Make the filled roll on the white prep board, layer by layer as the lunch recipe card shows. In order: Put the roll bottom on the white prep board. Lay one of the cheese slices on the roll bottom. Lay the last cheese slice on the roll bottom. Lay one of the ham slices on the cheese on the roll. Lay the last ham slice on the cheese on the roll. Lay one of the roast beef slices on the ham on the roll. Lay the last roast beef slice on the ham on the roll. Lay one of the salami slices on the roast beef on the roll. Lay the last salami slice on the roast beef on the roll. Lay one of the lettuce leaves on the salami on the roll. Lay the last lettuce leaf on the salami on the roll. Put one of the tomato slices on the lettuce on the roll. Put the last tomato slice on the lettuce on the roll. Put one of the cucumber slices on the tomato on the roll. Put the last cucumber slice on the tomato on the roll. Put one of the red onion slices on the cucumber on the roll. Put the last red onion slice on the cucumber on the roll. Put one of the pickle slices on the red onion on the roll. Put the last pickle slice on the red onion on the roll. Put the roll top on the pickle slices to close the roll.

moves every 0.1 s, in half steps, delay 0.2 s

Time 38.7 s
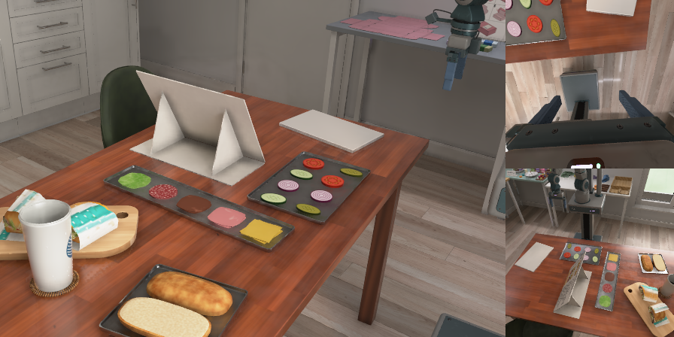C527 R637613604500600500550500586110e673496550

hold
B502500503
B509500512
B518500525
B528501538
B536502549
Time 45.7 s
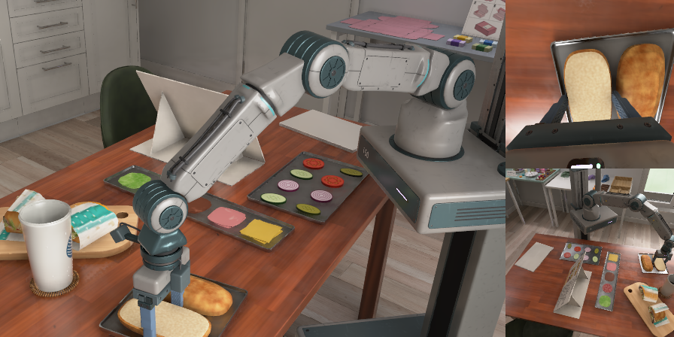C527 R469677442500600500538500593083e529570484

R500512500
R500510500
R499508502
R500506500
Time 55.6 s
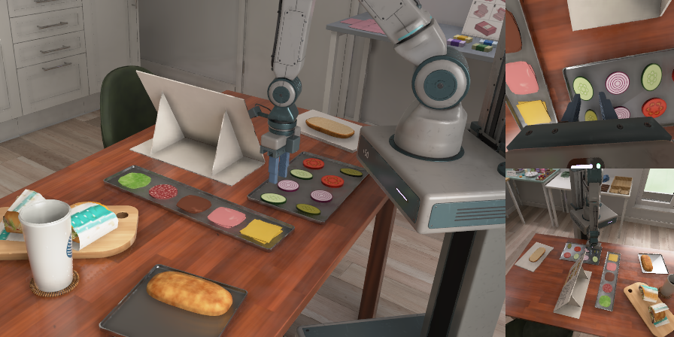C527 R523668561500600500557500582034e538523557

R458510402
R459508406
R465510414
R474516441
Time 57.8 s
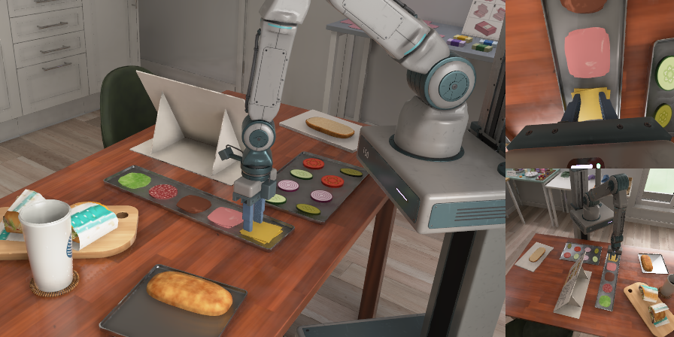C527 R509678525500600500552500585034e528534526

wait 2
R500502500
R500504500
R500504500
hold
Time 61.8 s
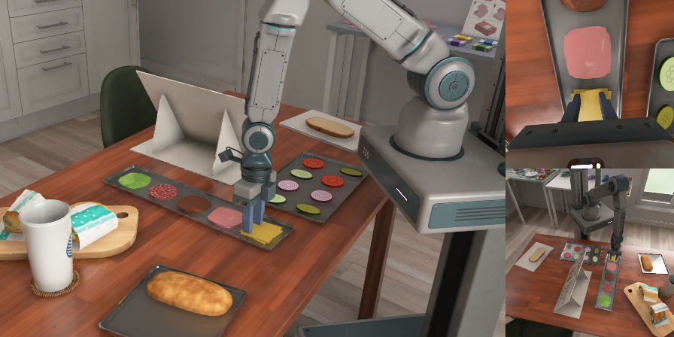C527 R509679525500600500552500585034e527535526

R500504500500500500495
hold
R500506500500500500495
hold
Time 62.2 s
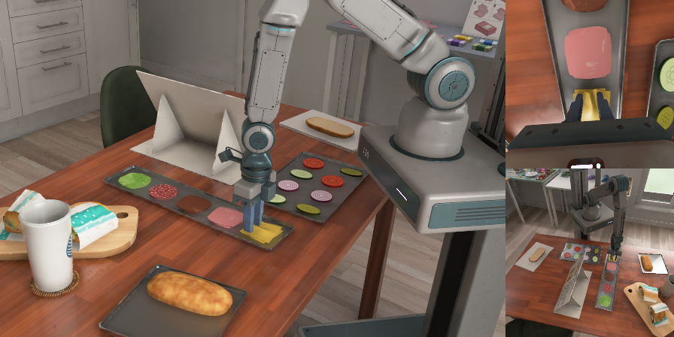C527 R509679525500600500552500585025e527535526

R500504500500500500495
hold
R502506501500500500495
hold
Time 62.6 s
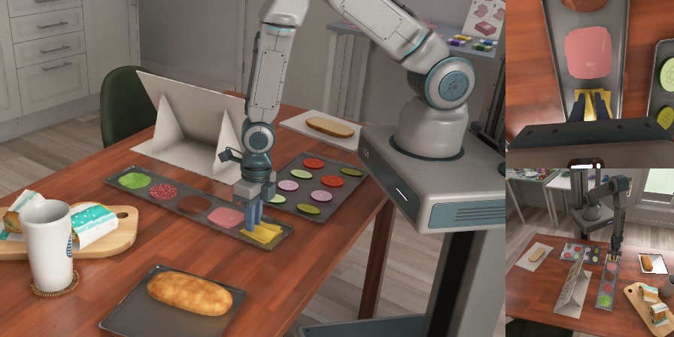C527 R508679525500600500552500585017e527535526

R502504501500500500496
hold
R500506500500500500497
hold
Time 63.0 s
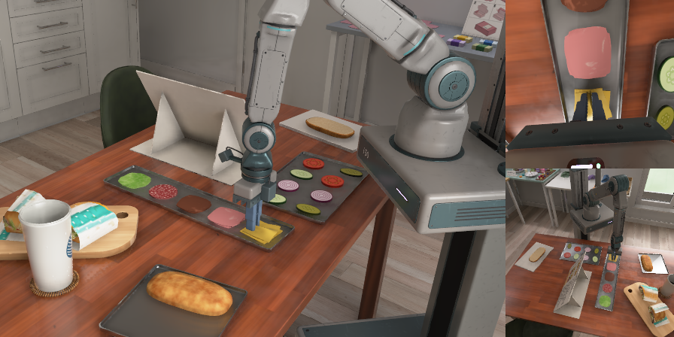C527 R509679525500600500552500585008e527535526

hold
hold
R500504500500500500497
hold
hold
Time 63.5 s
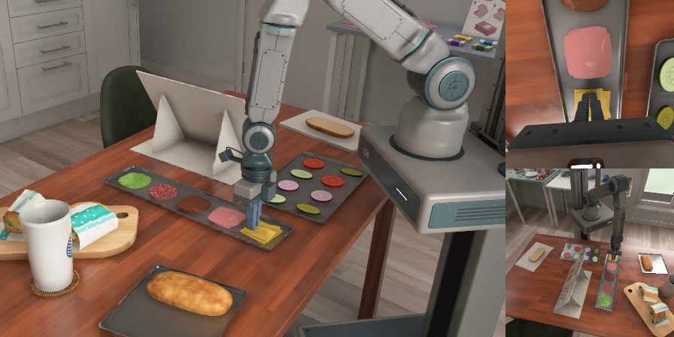C527 R509679525500600500552500585003e527535526

R500484500500500500505
R501462504
R510440523e535448530
R521434547e543440549
R530448574498502499500e539450564
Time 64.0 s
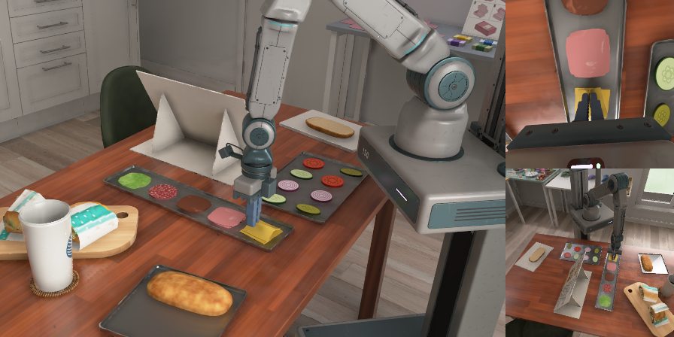C527 R509676525500600500552500586004e530532526

R540470591e528468574
R544482601501504498500e525478579
R545486603
R545488603500504500500
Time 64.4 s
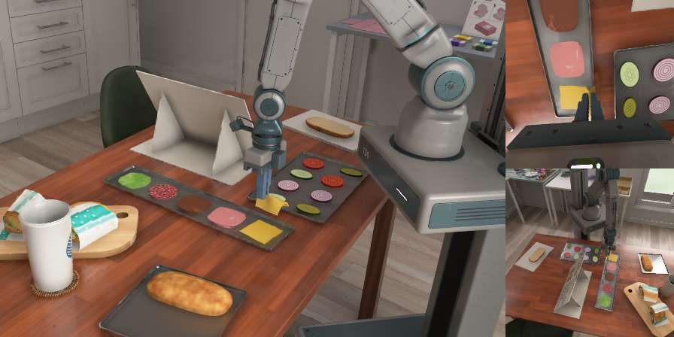C527 R514665536499600499552501585004e538522539

R545490603500504500500
R545490605502504501500
R545490603502504501500
R545490603500504500500
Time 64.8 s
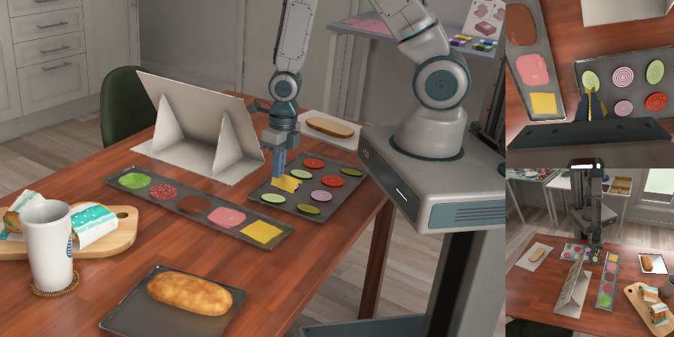C527 R525662561500600499555501584004e544518557

R543490602501504498500
R543490603501506498500
R543492602
R545494605500504500500
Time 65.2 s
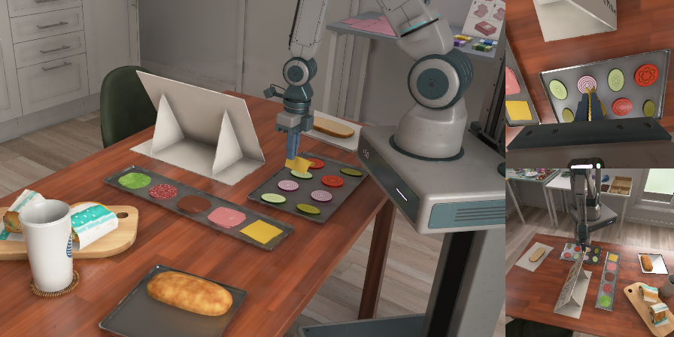C527 R533660580500600500557501582003e554516573

R545494603500504500500
R545494603502504501500
R545496603502504501500
R543498602500506500500
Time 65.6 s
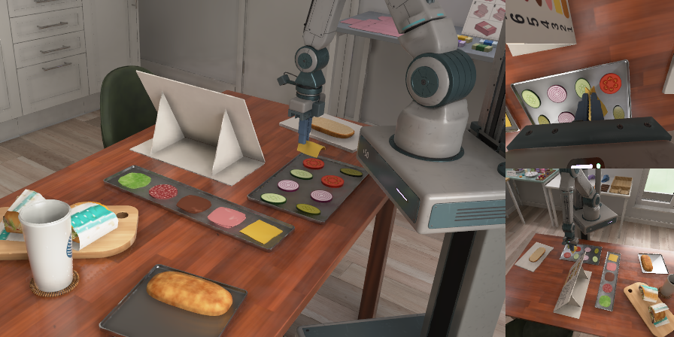C527 R543659602500600499559500580003e566517587

R543498604
R545498605502504501500
R545500603502504501500
R545500603502504501500
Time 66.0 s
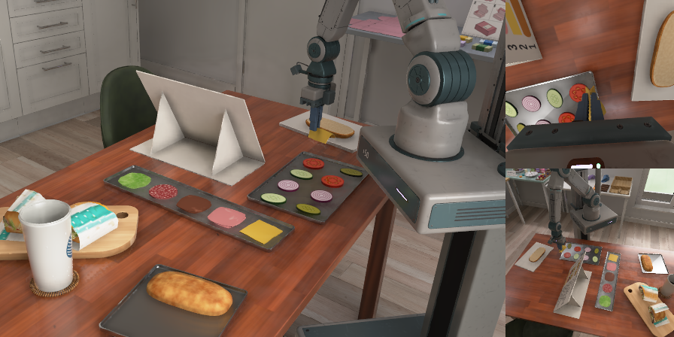C527 R554658627500600499562500578003e577520598

R545502603500504500500
R543504603500504500500
R543508603500504500500
R539522593
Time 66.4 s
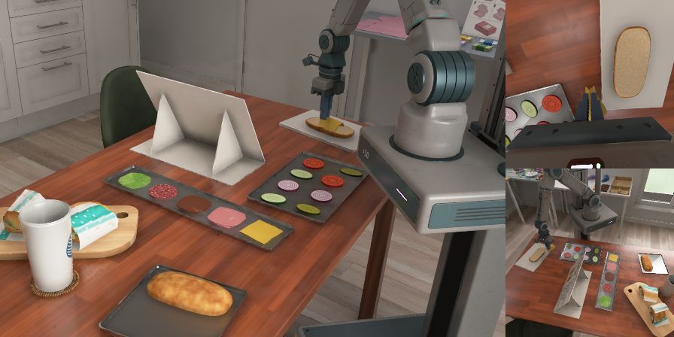C527 R564658649500600500564500577003e587525608

R535536580502502501500
R521542547
R508540517502500501540
R501524502502500501540
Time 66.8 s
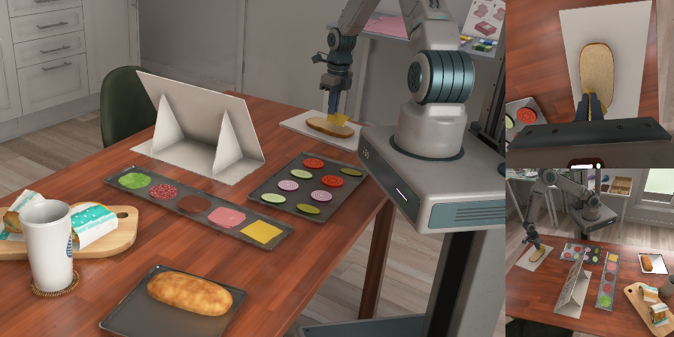C527 R572662669500600499566501576003e593536617

R500508500500500500540
R498500499500500500511
R499500498
hold
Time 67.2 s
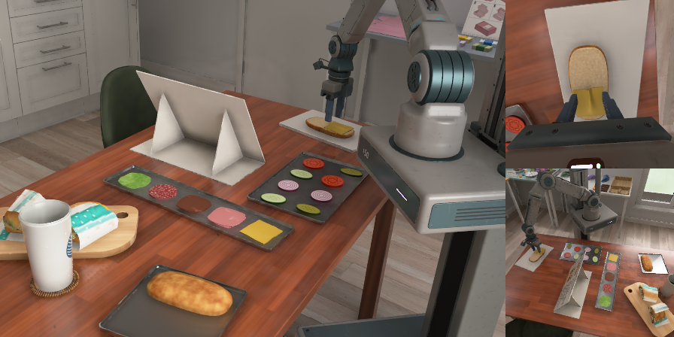C527 R574668671500600500566500575046e594540620

hold
R500500500
hold
R500496500
R499480498e506486493
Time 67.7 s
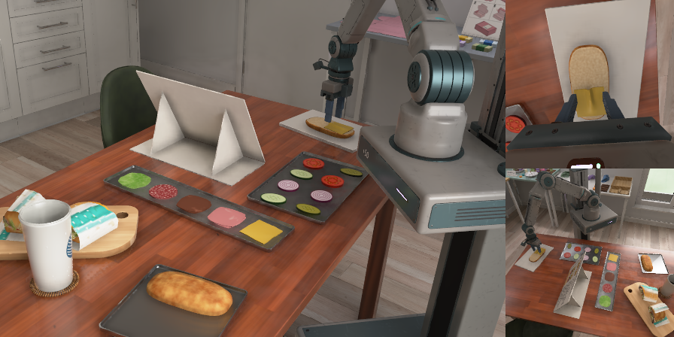C527 R573668671500600500566500575048e593540620

R493466486e505472483
R481468456e489460472
R465482420e472456464
R456494401501498498500e463458461
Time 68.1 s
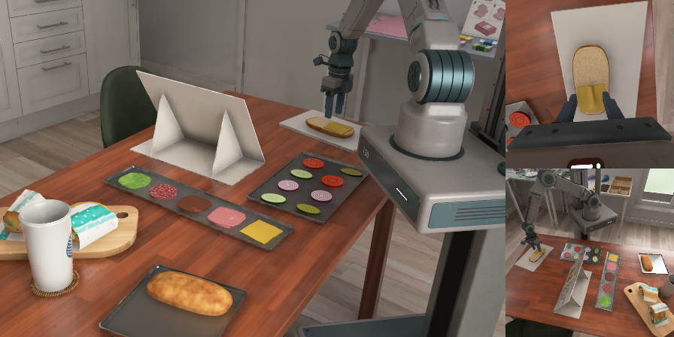C527 R573663669500600500566500575048e594537619

R455500395501498498497
R455502395500498500500
R455502395498496499500
R455502395498496499500
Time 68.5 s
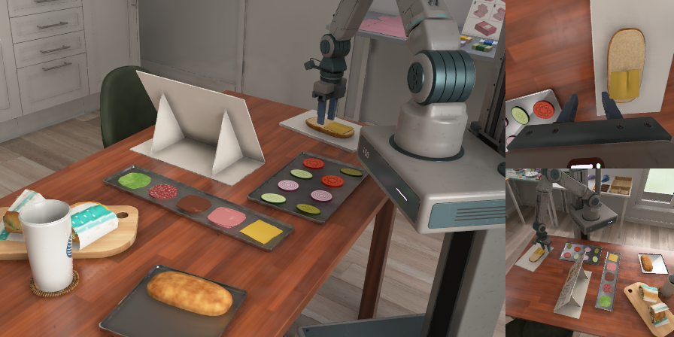C527 R563662648500600501565499576045e587529611

R454502395498496499496
R454504393500496500500
R456506393500496500497
R455506395
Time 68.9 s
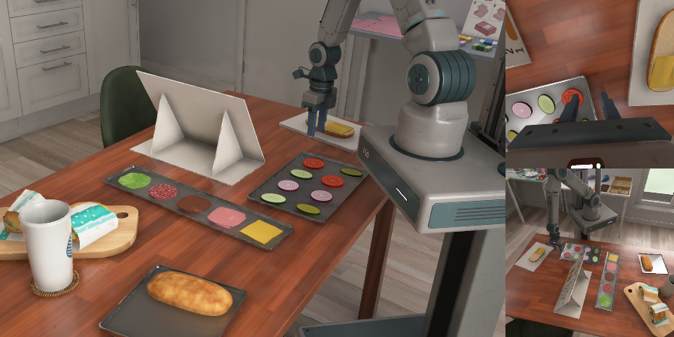C527 R553663626500600500563500578041e576523602

R455506397498496499500
R455506395
R455508395500496500496
R455508395
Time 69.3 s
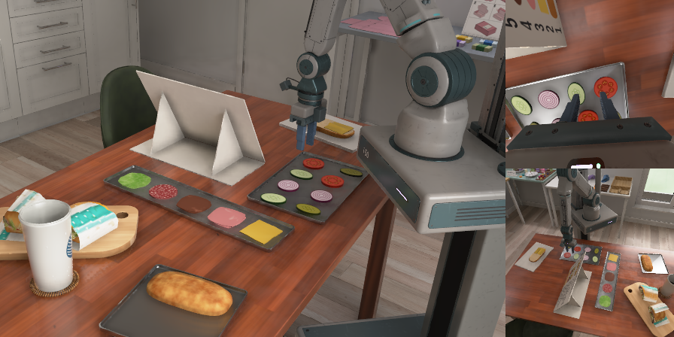C527 R543664603500600500561500580038e562521590

R455510395500496500500
R455510397500496500500
R455510395498496499500
R455512395498496499500
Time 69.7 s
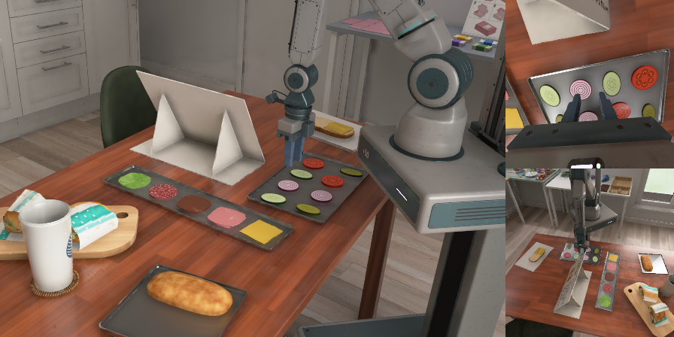C527 R535666584500600500559500581034e549521575

R455514397500496500500
R453514396
R455512395500496500500
R457514396
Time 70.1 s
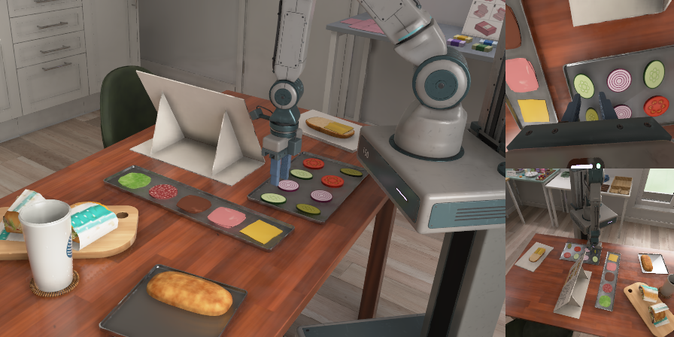C527 R524669559500600500556499583034e538523557

R457514398
R456514399499498502500
R460514409
R471520437
